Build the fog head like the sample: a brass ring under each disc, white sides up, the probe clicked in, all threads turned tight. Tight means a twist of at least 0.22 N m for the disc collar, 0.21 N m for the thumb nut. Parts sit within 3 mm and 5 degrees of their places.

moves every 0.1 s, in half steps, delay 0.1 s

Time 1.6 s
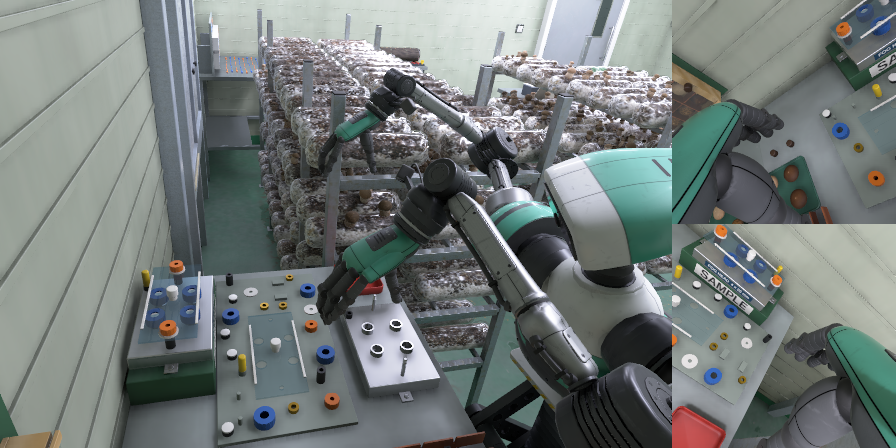C529 R513598495500600500404500472096t515488623i521606624m504606625r487607622l472604602e605592525 L516608387501600500596499528096t515512623i521394624m504394625r487393622l472396602e575589321

hold
R502496500 L502496500
R502488500e495500505 L502488500e506486501
R502478500e491496509 L502476500e510472501
R504468500500500502500e491486511 L504466500500500502500e514460504
R504462500e493476509 L504462500e516456504
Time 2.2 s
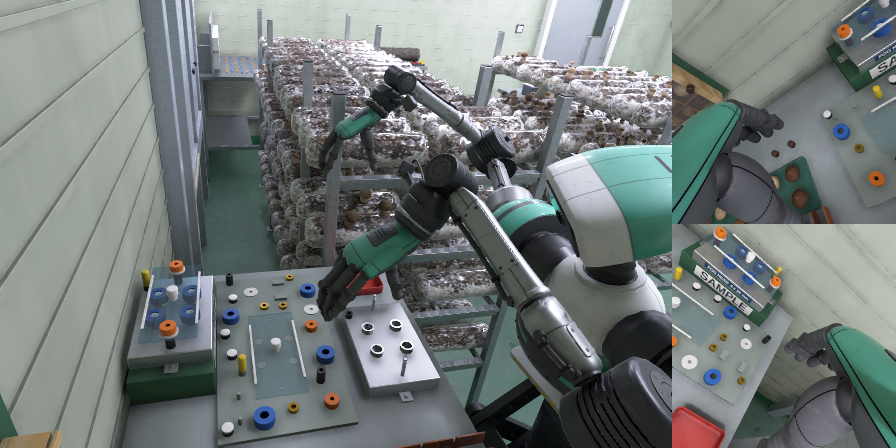C529 R513595495500600500404500472096t515488623i521606624m504606625r487607622l472604602e603591527 L517605388501600500596499528096t515512623i521394624m504394625r487393622l472396602e577584321

R504452500e489470509 L502454500e515450506
R502446500e485464506 L500446500e517446508
R500450500e487464506 L500450500e515446508
R498452500e489464505 L500452500e515448506
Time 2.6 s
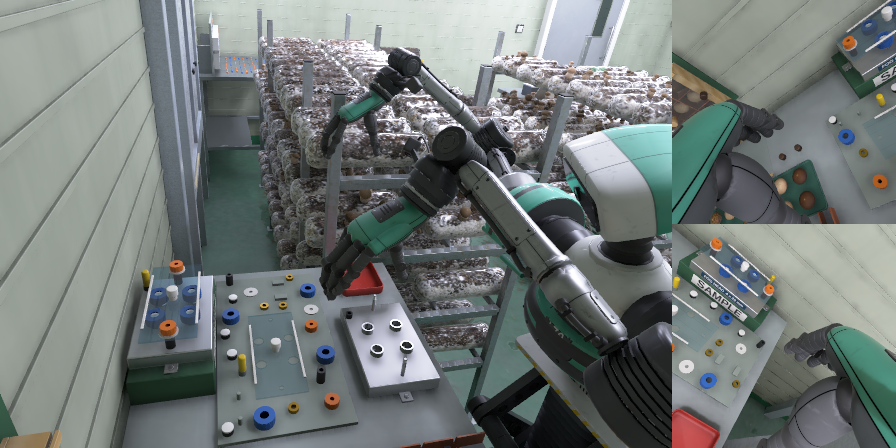C529 R514583495499600500404499472096t515488623i521606624m504606625r487607622l472604602e601584528 L517593388500600500596500528096t515512623i521394624m504394625r487393622l472396602e580573323

R500456500e493464505 L500458500e513452506
R500458500e496464503 L500458500e512454503
R500458498e494464503 L500458500e512454503
R498456498e494462503 L500456500e511452505
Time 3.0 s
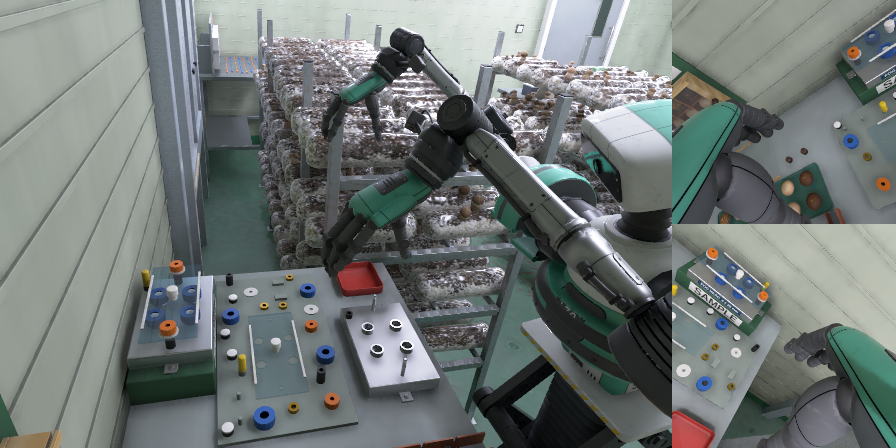C529 R514574495499600500404499472096t515488623i521606624m504606625r487607622l472604602e599576529 L517584388500600500596500528096t515512623i521394624m504394625r487393622l472396602e583563324

R498454500e496460503 L500456500e511452505
R500454500e496458501 L500454498e512452503
R500456500e496462501 L500458498e510454503
R500456498e496460501 L500458498e510454503
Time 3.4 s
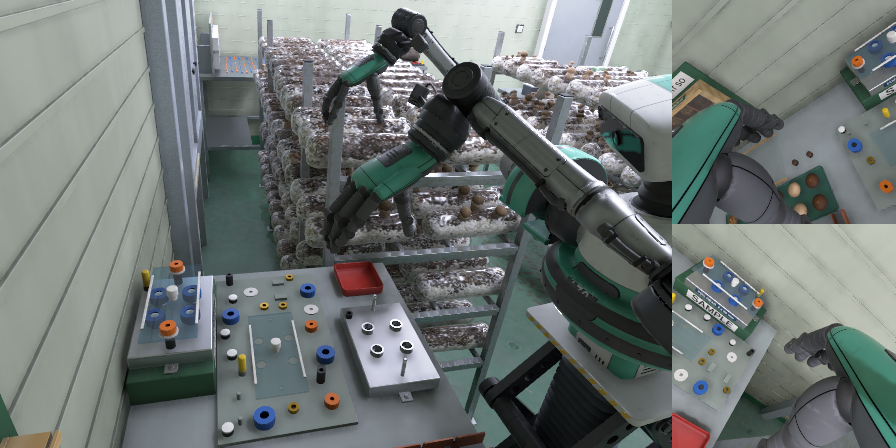C529 R514566495499600500404500472096t515488623i521606624m504606625r487607622l472604602e598567529 L517576388500600500596500528096t515512623i521394624m504394625r487393622l472396602e585553325

R498458500e500458502 L500458500e507454505
R498458500e500456502 L500456500e507454505
R500456500e500454500 L498456500e507454505
R500458500e500456500 L498458500e508456503
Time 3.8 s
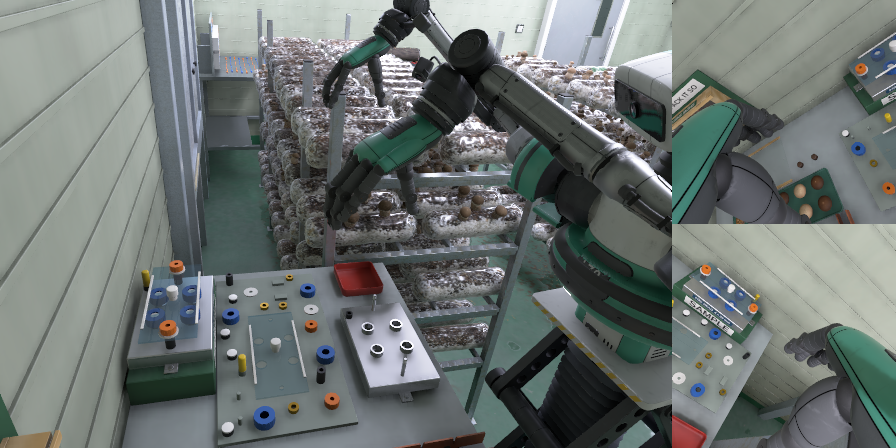C529 R514556495500600500404500472096t515488623i521606624m504606625r487607622l472604602e598558530 L517566388500600500596500528096t515512623i521394624m504394625r487393622l472396602e587543326

R500458498e500456500 L500460500e506458503
R498458498e500456500 L500458498e506456503
R498462500e500458500 L500462498e506458503
R500464500e502460500 L500464500e504460502
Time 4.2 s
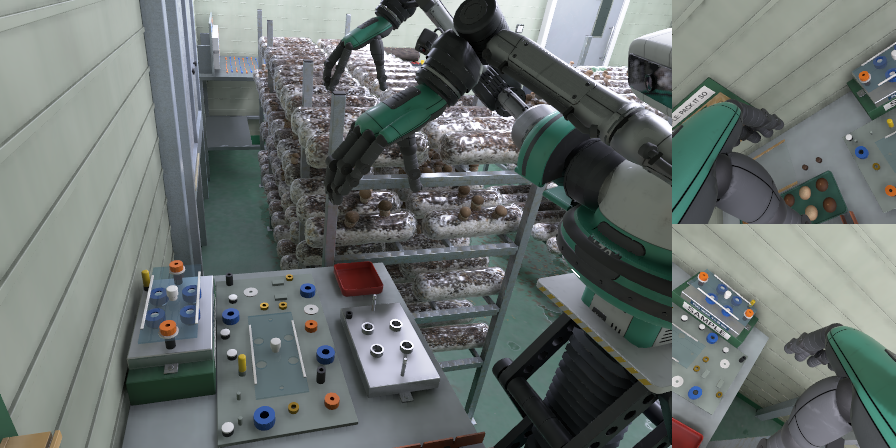C529 R513547495500600500404500472096t515488623i521606624m504606625r487607622l472604602e598549530 L517557388500600500596500528096t515512623i521394624m504394625r487393622l472396602e588534327

R500464500e500462502 L498464500e502460502
R500456500e500454500 L498456500e504454502
R498458500e498456500 L500460500e504456500
R498458498e498456500 L500460500e502458502
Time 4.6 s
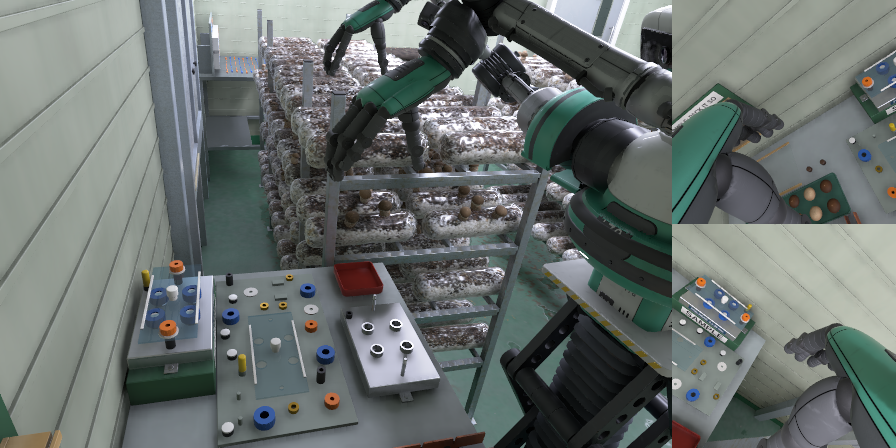C529 R513540495500600500404500472096t515488623i521606624m504606625r487607622l472604602e599540530 L516550388500600500596500528096t515512623i521394624m504394625r487393622l472396602e589525327

R498462498e496462501 L500462498500500498500e502458500
R500468500e494472503 L500468500e502458498
R500478500e492484503 L500478500e500468496
R500486500e492490501 L500486500e500482498
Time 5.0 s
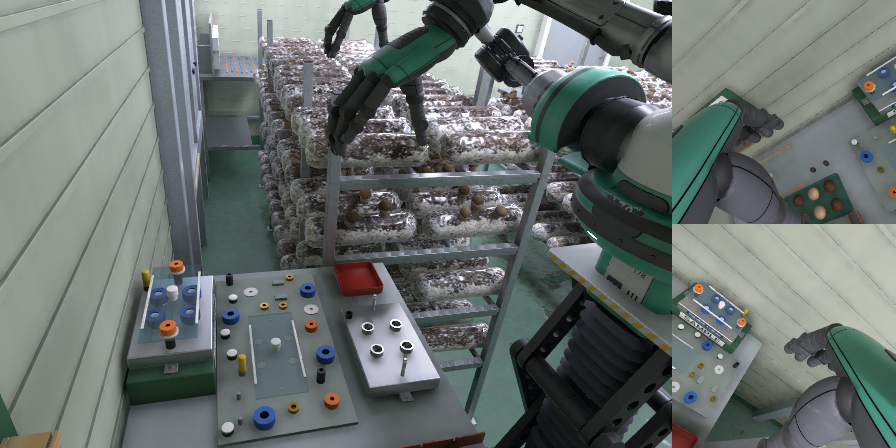C529 R513533495499600500404499472096t515488623i521606624m504606625r487607622l472604602e598534530 L516543388501600500596499528096t515512623i521394624m504394625r487393622l472396602e589517327

R500496500500500498500e498498500
Re496498498
hold
hold
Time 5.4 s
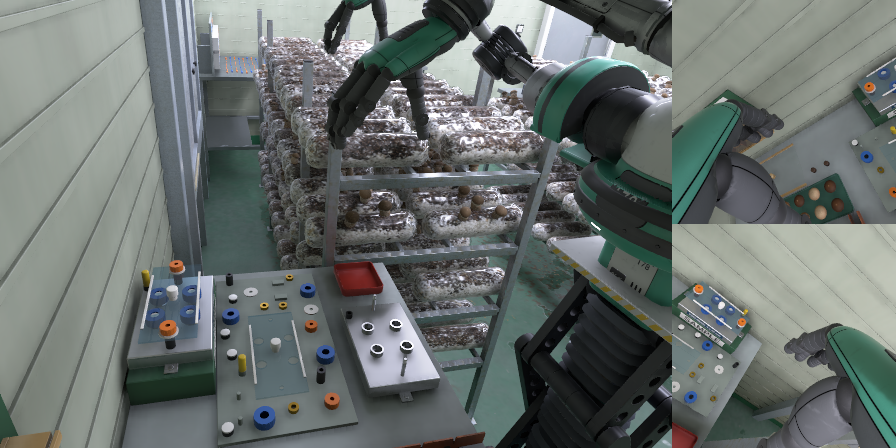C529 R513532495500600500404500472096t515488623i521606624m504606625r487607622l472604602e597534530 L516542387501600500596499528096t515512623i521394624m504394625r487393622l472396602e589517327

hold
L492490497
L484480496
R500498500 L473470493
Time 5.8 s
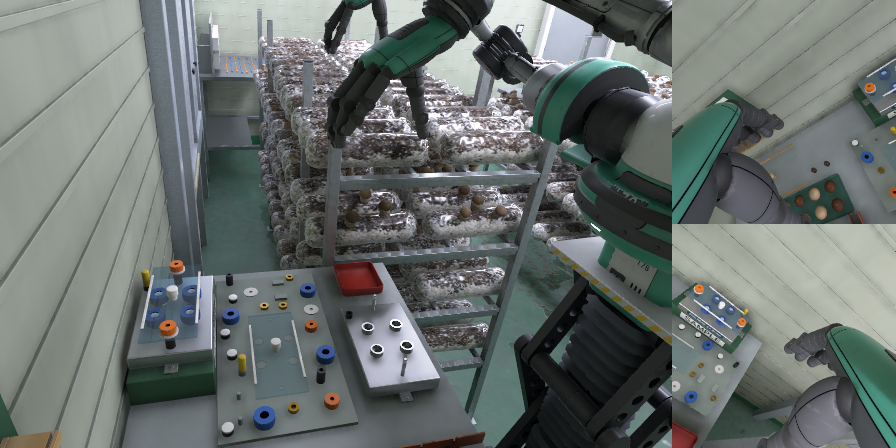C529 R513532495500600500404500472096t515488623i521606624m504606625r487607622l472604602e597534530 L515541387501600500596499528096t515512623i521394624m504394625r487393622l472396602e589516328

L467462490
L463458487
L465458490
L471466490
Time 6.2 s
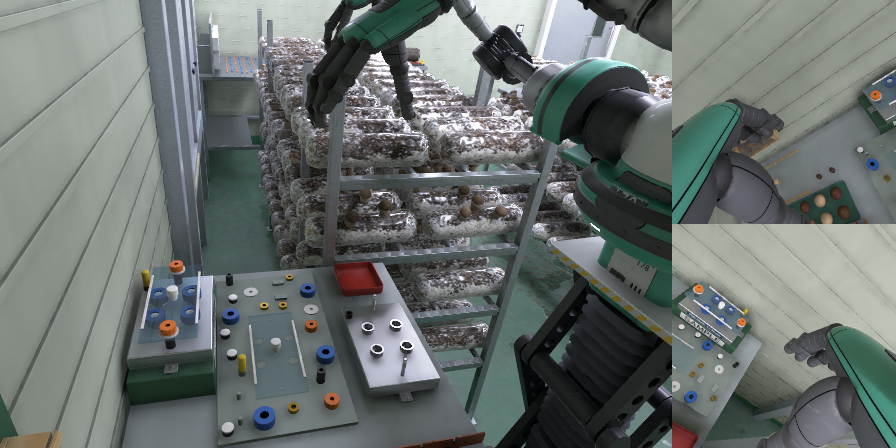C529 R513532495500600500404500472096t515488623i521606624m504606625r487607622l472604602e597534530 L508534385502600500596498528096t515512623i521394624m504394625r487393622l472396602e588514334

L479476493
L488486497
hold
hold
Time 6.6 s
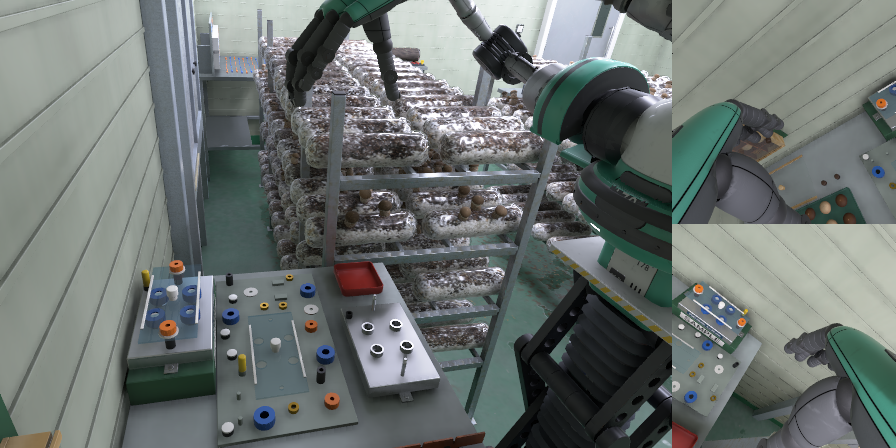C529 R513532495500600500404500472096t515488623i521606624m504606625r487607622l472604602e597534530 L504530384501600500596499528096t515512623i521394624m504394625r487393622l472396602e588513338

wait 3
L500498500
hold
hold
L500498500
hold
hold
B506497497
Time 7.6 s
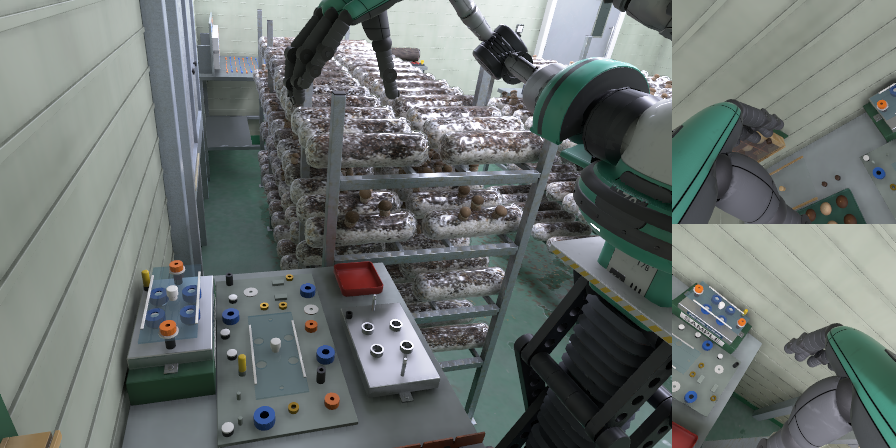C529 R513532495500600500404500472096t515488623i521606624m504606625r487607622l472604602e597534530 L504529384501600500596499528096t515512623i521394624m504394625r487393622l472396602e588513338

B515492492
B524487487
B529484485
B530484484
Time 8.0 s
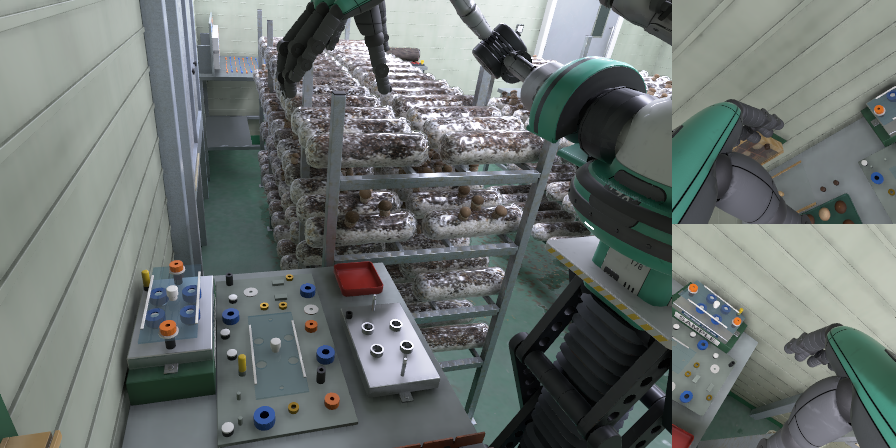C529 R508531500500600500403500475096t515488623i521606624m504606625r487607622l472604602e592534533 L496529390501600500597499525096t515512623i521394624m504394625r487393622l472396602e576513341

B526486486
B517490490
hold
hold
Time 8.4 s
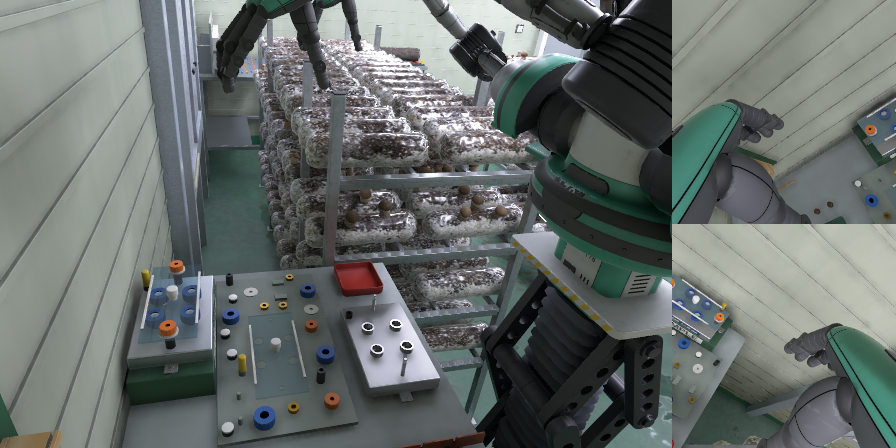C529 R498533507501600500402501478096t515488623i521606624m504606625r487607622l472604602e586534537 L482530397502600500597498523096t515512623i521394624m504394625r487393622l472396602e565513345

hold
hold
hold
hold
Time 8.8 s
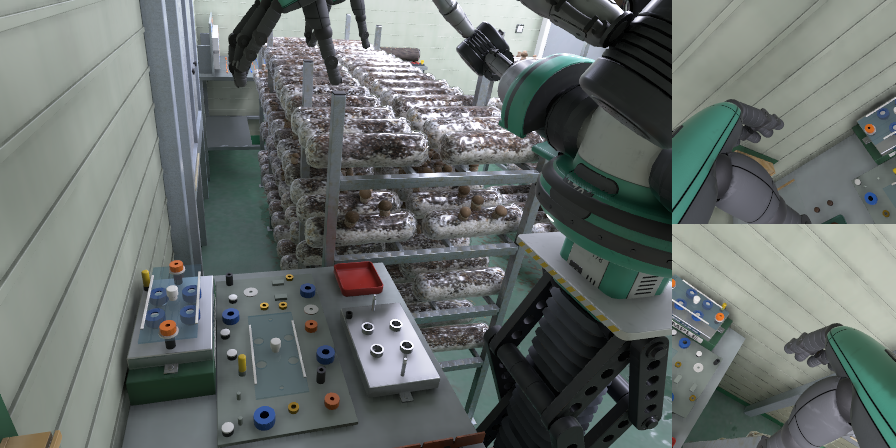C529 R502531506500600500402500478096t515488623i521606624m504606625r487607622l472604602e587534536 L487529396501600500597499523096t515512623i521394624m504394625r487393622l472396602e566513345

hold
hold
hold
hold
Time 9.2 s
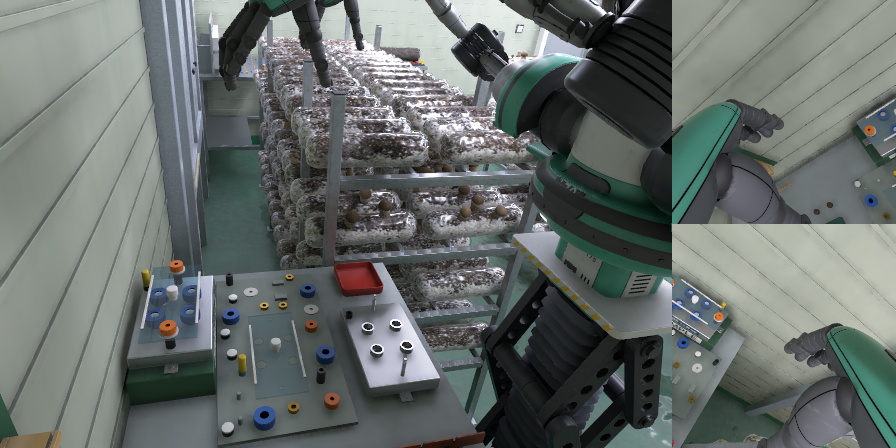C529 R500532507500600500402500478096t515488623i521606624m504606625r487607622l472604602e587534536 L485529396501600500597499523096t515512623i521394624m504394625r487393622l472396602e566513345

hold
Rm500498500
Ri498500500m500481499r500489501l500498501
Ri496500500m500456485r500458494l502476507
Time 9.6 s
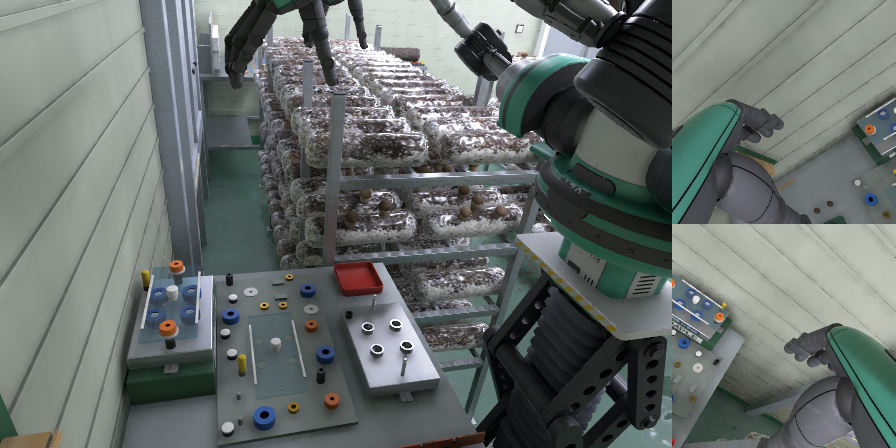C529 R501532506500600500402500478096t515488623i521606624m504601625r487604622l472604603e587534536 L485529396501600500597499523096t515512623i521394624m504394625r487393622l472396602e566513345

Ri495500500m502445462r502437467l506446496
Rm502459456r503449447l507439468
Ri498500500m502482469r502476456l505461455
Rr501496479l501489465
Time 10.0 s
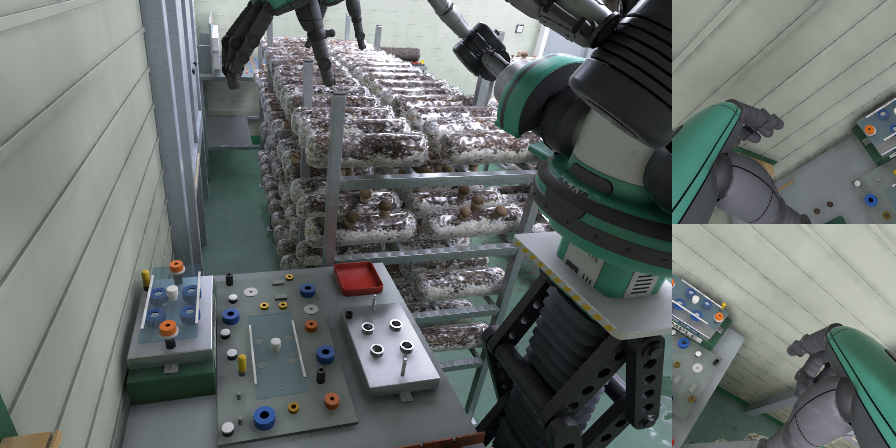C529 R501532506500600500402500478072t515488623i516604624m506546585r490540580l478541587e587534536 L485529396501600500597499523096t515512623i521394624m504394625r487393622l472396602e566513345

Rm500499494l500501484
Ri500499500m500500495r500501495
R499506492t500506501i500494501r500501496l501500497
R499514480500502500500t500511501i500489501
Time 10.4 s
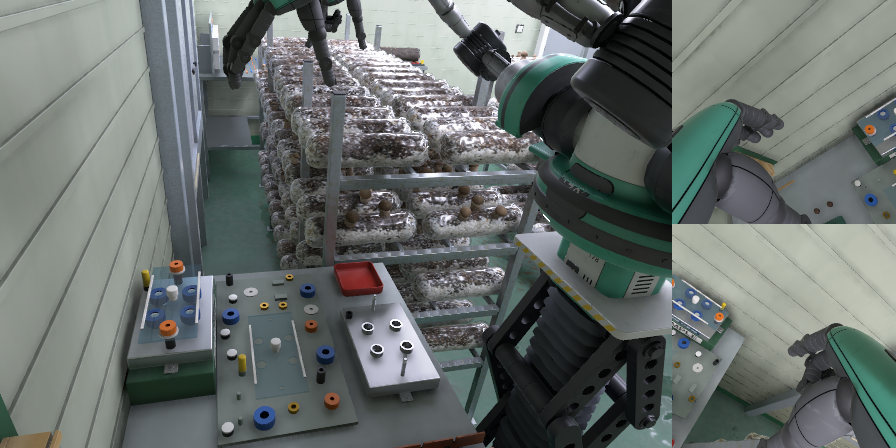C529 R501532506500600500402500478069t515489623i516603624m506544575r490540567l479539561e587534536 L485529396501600500597499523096t515512623i521394624m504394625r487393622l472396602e566513345

R498530468500504500500t500512501i500486498
R498546455500504500500t500511499i499486492l500500499e476542501
R495560441500504500500t500511494i500486485
R495574431500506500500t500513485i501488485
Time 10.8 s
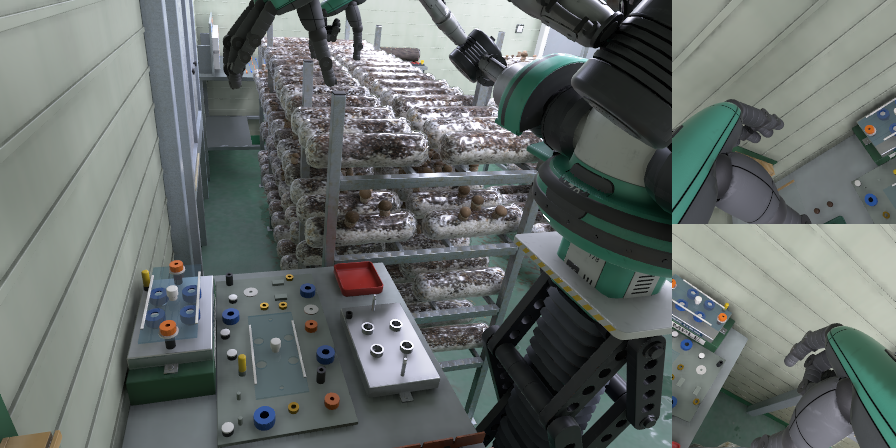C529 R500539499500600500402500481047t515503624i515585620m506544574r490540566l479539560e584540537 L486529396501600500597499523096t515512623i521394624m504394625r487393622l472396602e566513345

R497584427500508500500t500511484i501490491
R497588425500508500500t500509488i501490497
R497586425498508500500t501511495i500495500
R493586427498508500500t500504500i500499500
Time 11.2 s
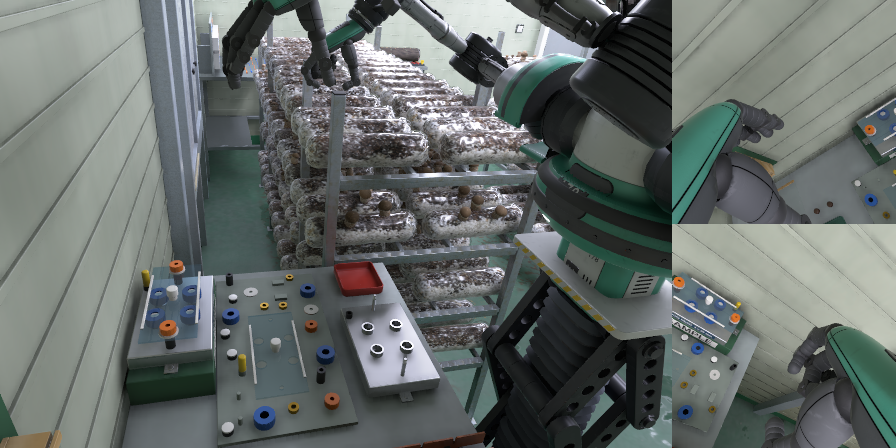C529 R499559482500600500401500487023t516519607i517570608m506544574r490540566l479539560e583541537 L486529396501600500597499523096t515512623i521394624m504394625r487393622l472396602e566513345

R493586429500508500500t501507498i502491497m500500498r500500498l500500499
R493586427500508500500t500499499i500498499m501500500r500501500l501500500
R493586427500508500500t501501499m500500501r500500501
R495586427500508500500t501501499i499500500m500500501r500500501
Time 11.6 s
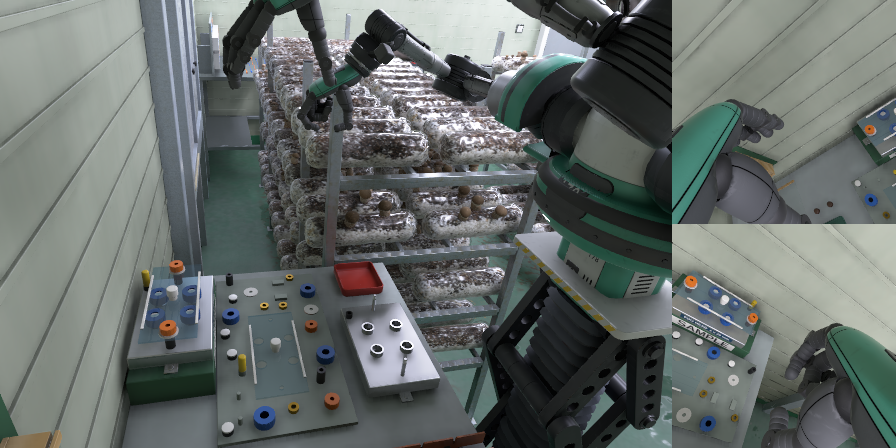C529 R498575468501600500400501492017t516523606i517567607m506544573r490540565l479539559e571557532 L485529396501600500597499523096t515512623i521394624m504394625r487393622l472396602e566513345

R495586427500508502500t501510498i502491497m500500498r500500498l500500498
R497586427500508502500t500502501i500501501m500499500r499500500l499500500
R495586427500508500500t500499501m500500501r500500501
R495586429500508500500r500500501l500500501e466558449 L500500500
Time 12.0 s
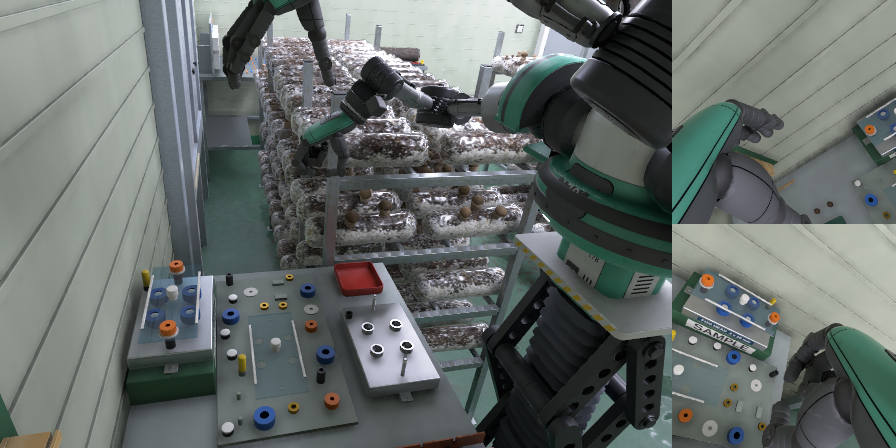C529 R496593453500600500400500498011t517528606i518565607m506543573r490540565l478539559e562572522 L485529396501600500597499523096t515512623i521394624m504394625r487393622l472396602e566513345

R493588429500508500500
R493586429500508502500
R495588429500506500500
R495588429500506500500
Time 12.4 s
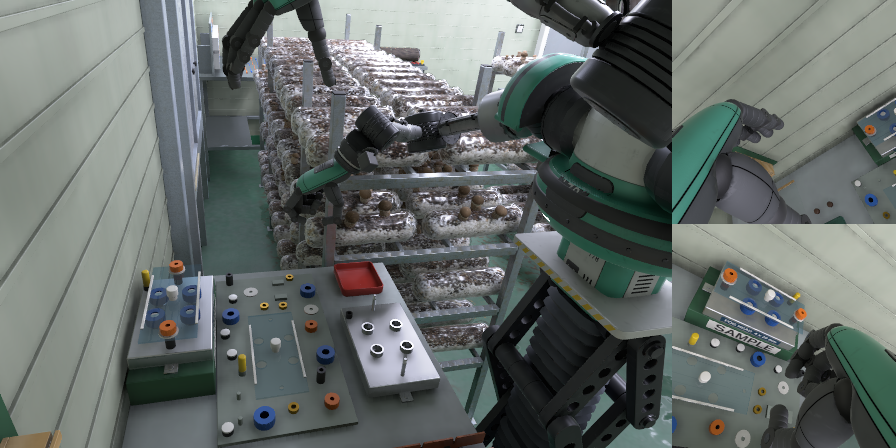C529 R495614436501600500400501504016t517525606i517569608m506544575r490540566l479539560e557584510 L485529396501600500597499523096t515512623i521394624m504394625r487393622l472396602e566513345

R495588429500508500500
R495588429498508502500
R495588429498508502500
R495588429500508502500e492536433
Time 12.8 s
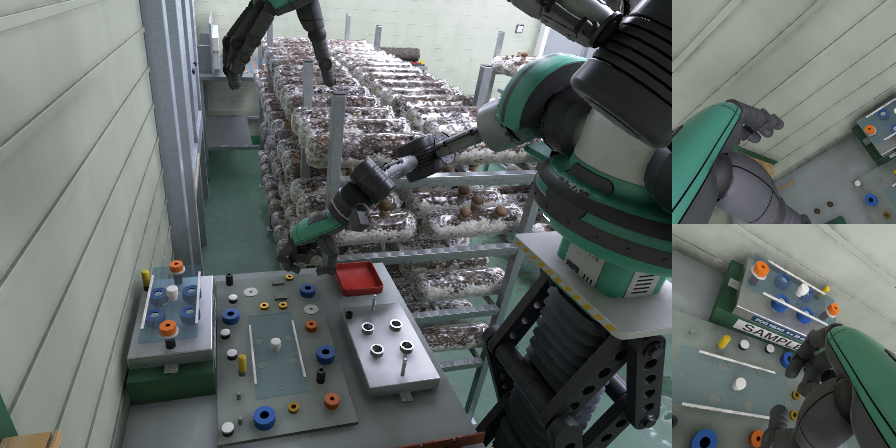C529 R494633421501600500400501509016t517525606i517569608m506544575r490540566l479539560e555595496 L485529396501600500597499523096t515512623i521394624m504394625r487393622l472396602e566513345

R495588429500508500500
R493588431500508500500
R493588431500508500500
R493588431498508502500
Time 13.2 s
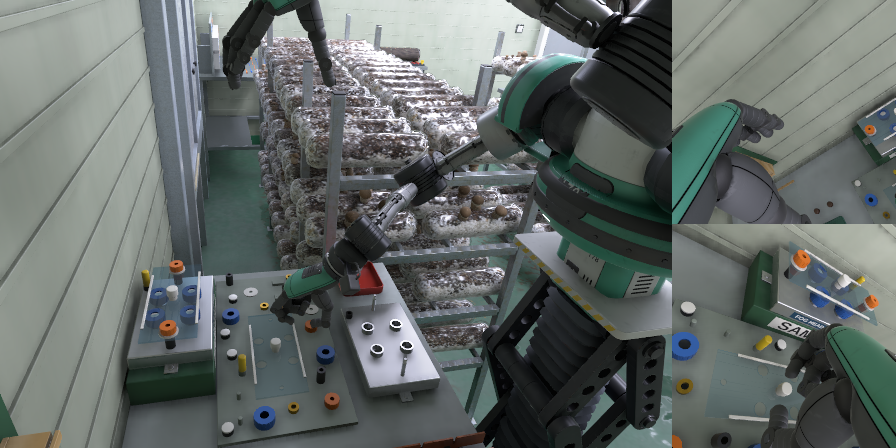C529 R493649408501600500401501514016t517525606i517569608m506544575r490540566l479539560e554601480 L485529396501600500597499523096t515512623i521394624m504394625r487393622l472396602e566513345

R494582437498508502500
R497572447500508502500
R497556461
R495542473498504500500e501500462
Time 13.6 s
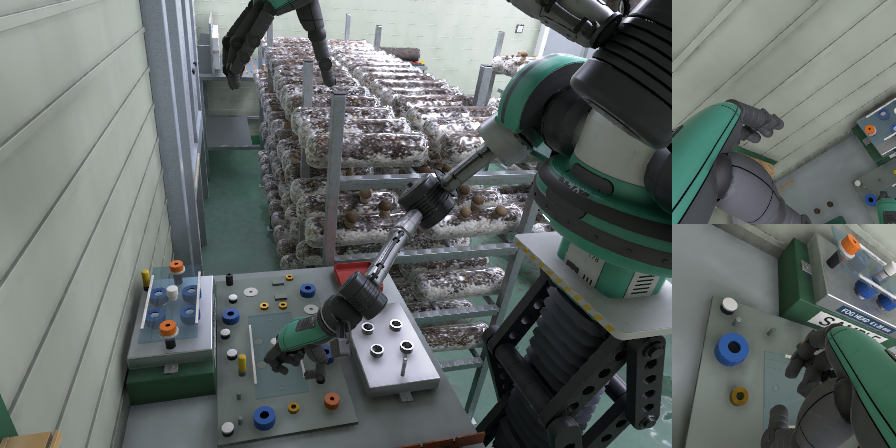C529 R492665396500600501402500519016t517525606i517569608m506544575r490540566l479539560e556604465 L485529396501600500597499523096t515512623i521394624m504394625r487393622l472396602e566513345

R496526485
R499510494
hold
hold
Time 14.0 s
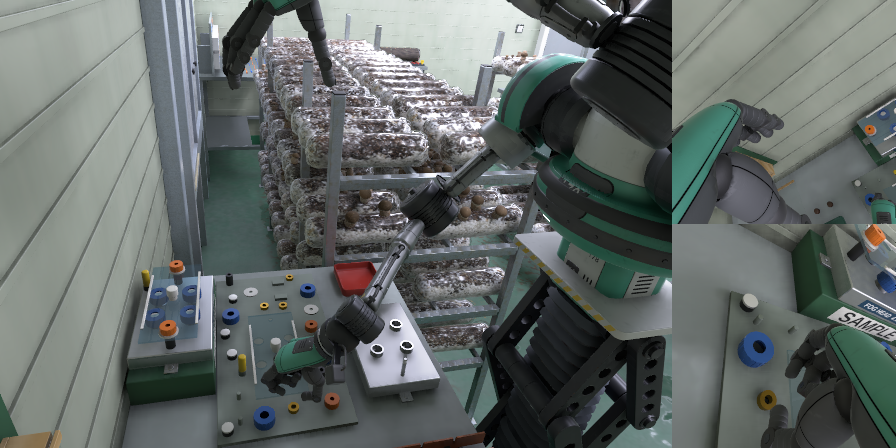C529 R491670393500600500402500520016t517525606i517569608m506544575r490540566l479539560e555604462 L485529396501600500597499523096t515512623i521394624m504394625r487393622l472396602e566513345

hold
R500502500
R500508500
R500512500
R500512500
